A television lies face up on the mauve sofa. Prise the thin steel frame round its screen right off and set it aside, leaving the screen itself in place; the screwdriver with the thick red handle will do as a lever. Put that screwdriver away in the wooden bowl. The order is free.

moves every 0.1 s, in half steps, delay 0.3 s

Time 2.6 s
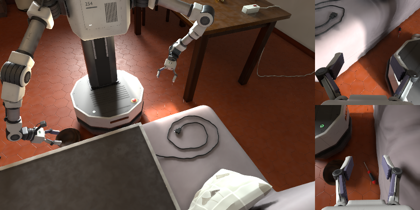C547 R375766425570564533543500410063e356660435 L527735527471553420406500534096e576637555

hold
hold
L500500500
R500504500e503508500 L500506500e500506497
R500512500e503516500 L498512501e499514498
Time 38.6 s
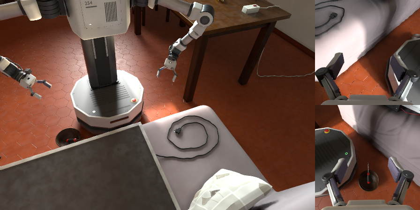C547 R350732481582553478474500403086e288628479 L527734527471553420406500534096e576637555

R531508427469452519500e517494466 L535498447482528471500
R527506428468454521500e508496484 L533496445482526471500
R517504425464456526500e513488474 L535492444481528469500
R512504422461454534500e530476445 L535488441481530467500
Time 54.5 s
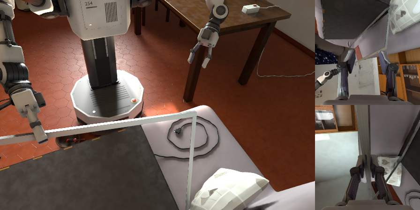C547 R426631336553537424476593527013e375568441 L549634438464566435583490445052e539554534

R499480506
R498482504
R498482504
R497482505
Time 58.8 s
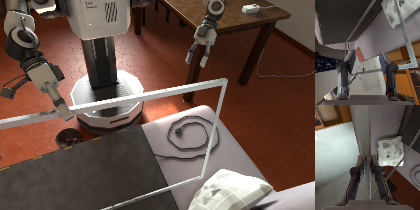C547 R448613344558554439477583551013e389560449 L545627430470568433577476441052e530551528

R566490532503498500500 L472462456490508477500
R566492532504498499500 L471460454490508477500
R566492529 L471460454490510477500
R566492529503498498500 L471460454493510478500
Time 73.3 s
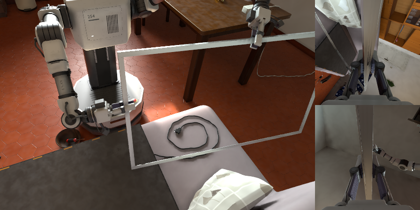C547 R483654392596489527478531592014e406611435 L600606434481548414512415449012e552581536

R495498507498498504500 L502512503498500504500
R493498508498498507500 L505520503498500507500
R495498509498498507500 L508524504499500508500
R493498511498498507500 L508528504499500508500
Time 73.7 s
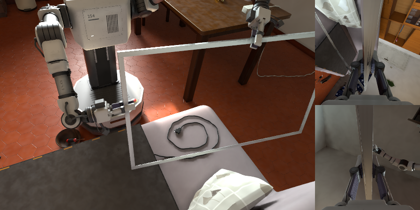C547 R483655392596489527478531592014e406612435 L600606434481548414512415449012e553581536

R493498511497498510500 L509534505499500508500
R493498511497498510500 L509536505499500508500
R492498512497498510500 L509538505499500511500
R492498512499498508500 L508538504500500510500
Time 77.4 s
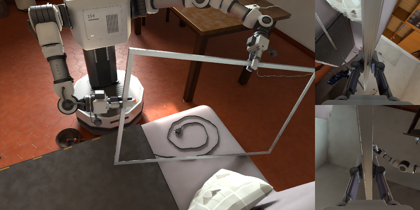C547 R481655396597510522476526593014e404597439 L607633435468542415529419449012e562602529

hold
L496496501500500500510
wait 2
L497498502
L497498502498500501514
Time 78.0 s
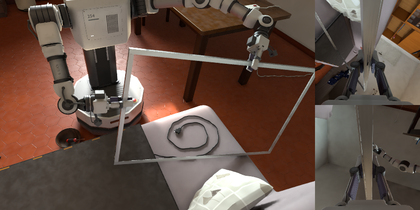C547 R481655397597510523475527593014e404597439 L607633435468542415529419449019e562602529

L498498504
L500494510500500500511
L503488523
L509480537500498500504
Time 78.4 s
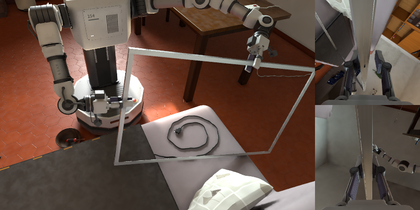C547 R481655397597510523475527593014e404597439 L607633435468542415529419449036e562603529

L514474550
R498496501 L516470559500500500505
R507492499504500502500 L511476563
R516488498508502504500 L503488564
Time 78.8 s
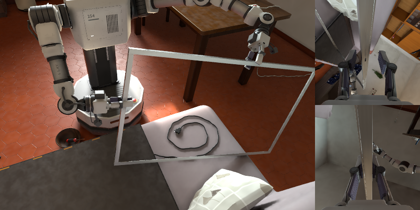C547 R481655396597510523475527593014e404597439 L609631440468542415530419449048e563601532

R526486494511504504500 L488508566
R531486494512506506500 L475524566
R535486495514506504500 L464536564
R536488497514508504500 L460540562502500499504
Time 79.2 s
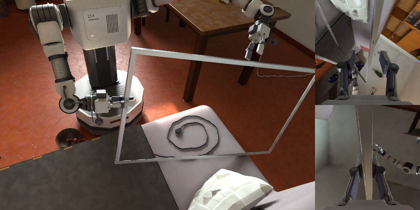C547 R483654396597511522476524594014e405597440 L611628452468541415530419450053e565595543

R537488496514508504500 L459542561
R540490496517510505500 L461538557
R543494496517510505500 L471528544
R543498496515510503500 L480518529
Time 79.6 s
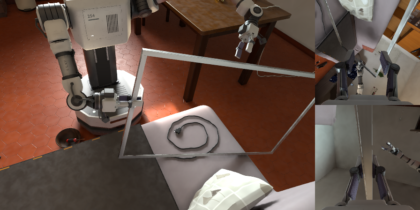C547 R491651395598513518481514597014e409597442 L605636464469541414530419450057e567591562

R542504495517510502500
R540506496517512502500
R542510498517512502500 L496496501500502500500
R544512498517510502500
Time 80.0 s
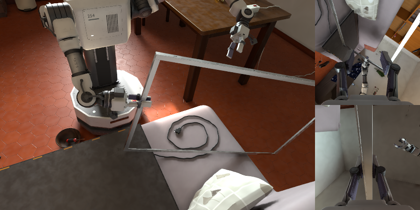C547 R500651394598515512488502599014e415597445 L599641472469542415530419450057e569593576

R546518497518510501500
R546522497520510499500
R542524495519510498500
R538522493516510498500
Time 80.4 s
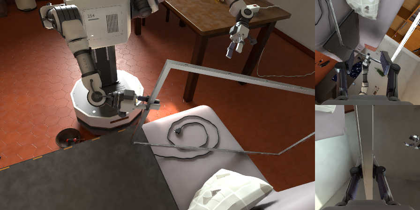C547 R509653392599516505497490599013e421600447 L599641472468542415529419449057e569594577

R531522494513508497500
R525522493512508498491 L497498502
R522518495509508498500
R516514498506506498500
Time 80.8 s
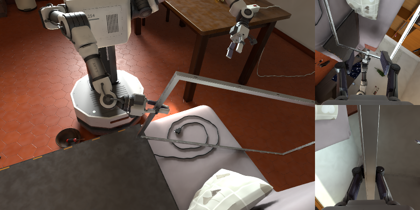C547 R517658391599515499504478598005e426607448 L599641472468542415529419449057e569593577

hold
R501502502
hold
hold
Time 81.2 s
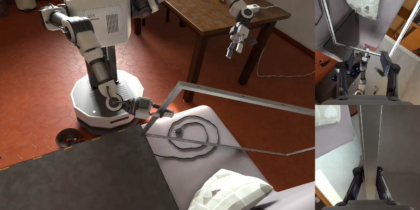C547 R522661390599515495509472596004e429612448 L599642472468542415529419449057e569594577

hold
R501500504502500499500
R505504506503502500500
R508506507506502501500
R509508505506504501500
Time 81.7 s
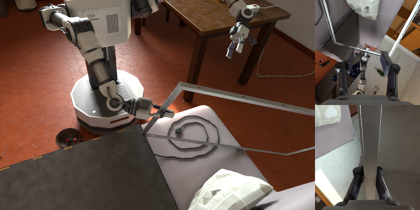C547 R522662390599514494509472596004e430612448 L599642472468542415529419449057e569594577

R509510505504504499500
R508510507504504499500
R507510505506506498500
R505512503506508498500
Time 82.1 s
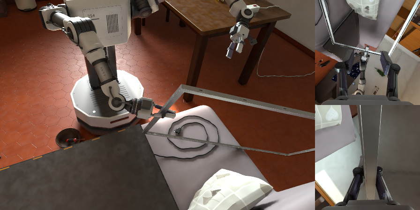C547 R524663390598515492513469594004e431613449 L599642472468542415529419449057e569593577

R504516505506508498500
R501520504506506495500
R497526505506506495500
R491532507507506492500
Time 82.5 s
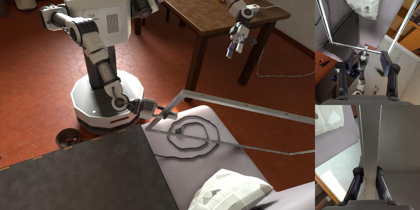C547 R526666391598516487518464592004e433614451 L599642472468542415529419449057e569593577

R485538510505506491500
R479540509505506491500
R478536507504504492500
R477534510504504492500
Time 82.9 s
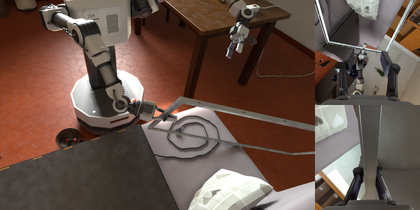C547 R526671391598513482522459589003e434616451 L599642472468542415529419449057e569593577

R479534512503502490500 L498498501
R478532515503502490500
R480530513501500492500
R482526512499500493500
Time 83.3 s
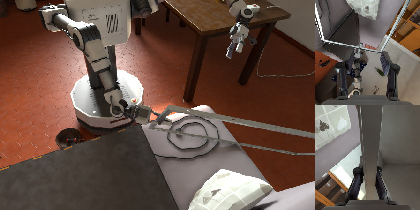C547 R522679393597508478524455586003e435620450 L599641472468542415529419449057e569593577

R483522508501500494500
R488518507
R494512505500498497500
hold
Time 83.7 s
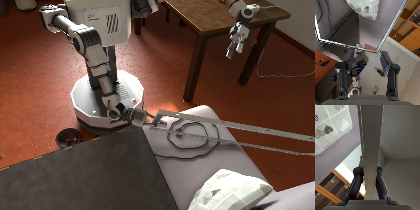C547 R517686395597503475523452585003e434624449 L599641472468542415529419449057e569593576

hold
hold
R502502503
R498506501499496498500
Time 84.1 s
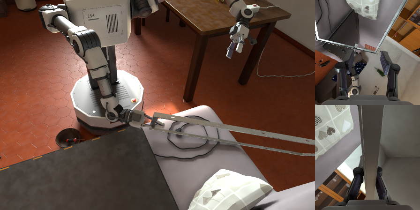C547 R515688395597502474524451584003e434625448 L599641472468542415529419449057e569593576

R497510500
R496512498500498497500
R496510498500498497500
R497510500
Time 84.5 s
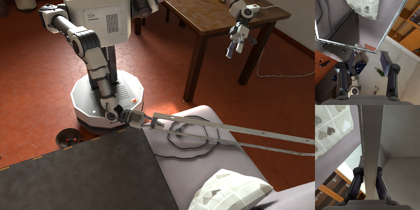C547 R515688395597502474523451584003e434626448 L599641472468542415529419449057e569594576

R497510500498496497500
R497510500499496496500
R497512500
R497512500500498497500
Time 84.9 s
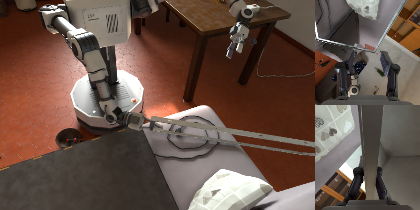C547 R514690393597501474523449583003e433628447 L599641472468542415529419449057e569594576

R497512500
R499510498
R499510498498496497500
R497510500499496496500
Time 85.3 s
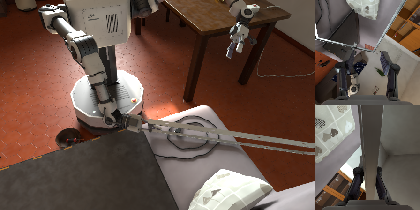C547 R512693392597499474522448582003e432630446 L599641472468542415529419449057e569594576

R497512500
R497512500500498497500
R498498501500500500500
hold
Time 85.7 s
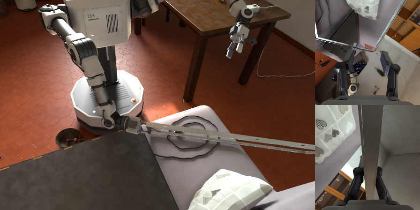C547 R512694391597498475520446582003e430633445 L599641472468542415529419449057e569594576

hold
L497496502
R500496503
hold
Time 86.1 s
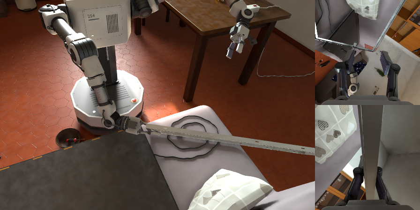C547 R512694391596499474522445581003e430633445 L600642472468542415529419449057e569594576

hold
R498500501
R498502497500498497500
R497506492503498498500
R497506490503498498500
R497506490503498498500
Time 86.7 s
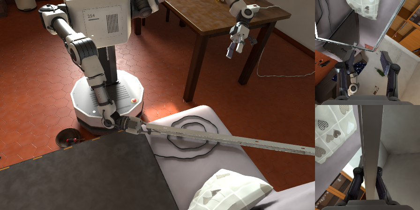C547 R512694391596499474522445581003e430633445 L599641472468542415529419449057e569593576

R497508490503498498500
R497508490
R497506490502498499500 L496498501
R498504491502498499500
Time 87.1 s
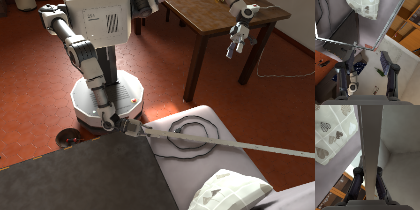C547 R511696388596500474521442579003e429635444 L600642472468542415529419449057e569594576

R498504494
R496504495500498497500
R496504495500498497500
R498504497500498497500
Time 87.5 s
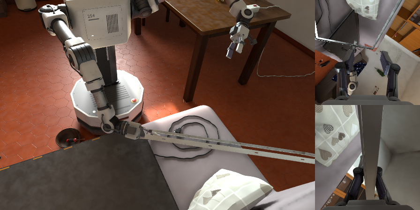C547 R511698386596501474521440577003e428638443 L599642472468542415529419449057e569594576

R499502496500498497500
R499504496
R498504494502500499500
R496504495502500499500
